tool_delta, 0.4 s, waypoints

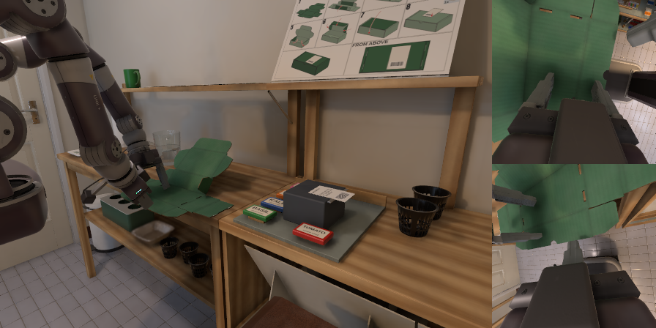R -279 299 704, 12 80 59, 73 33 -60, 0. L -301 308 837, 34 90 -27, -64 1 -77, 75. Base. Camera 1134, -1 27 96, 100 3 0

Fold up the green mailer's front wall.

R494500498500500500500 L501501495499500499500 B500500500
